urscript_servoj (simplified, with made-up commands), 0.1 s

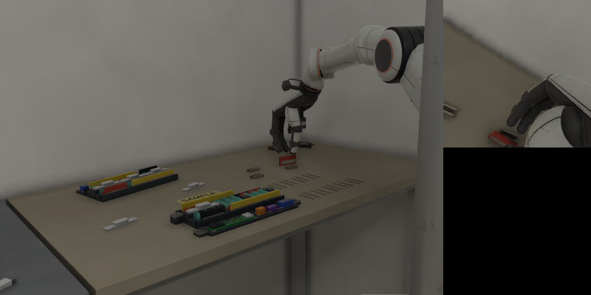R joints -13 46 52 0 55 -40, 840 247 855, 0 0 -100, 85 52 0, 29, tips 21 42 177, 34 92 178, 9 92 178, -14 57 94, -30 55 84. Torso joints 334. Base. Camera -518 355 1149, 98 7 -21, 7 -100 -3
servoj([-0.2295, 0.8094, 0.9099, 0.0079, 0.9584, -0.6922])
rq_move(201)
set_thumb([0.021, 0.042, 0.177])
set_index([0.034, 0.092, 0.178])
set_middle([0.009, 0.092, 0.178])
set_ring([-0.014, 0.057, 0.094])
set_little([-0.030, 0.055, 0.084])
set_torso([0.334])
set_base([0.000, 0.000, 0.0000])

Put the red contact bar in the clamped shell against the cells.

servoj([-0.2299, 0.8086, 0.9146, 0.0096, 0.9541, -0.6918])
rq_move(212)
set_thumb([0.021, 0.046, 0.177])
set_index([0.034, 0.087, 0.178])
set_middle([0.009, 0.087, 0.178])
set_ring([-0.014, 0.057, 0.093])
set_base([0.000, 0.000, -0.0002])
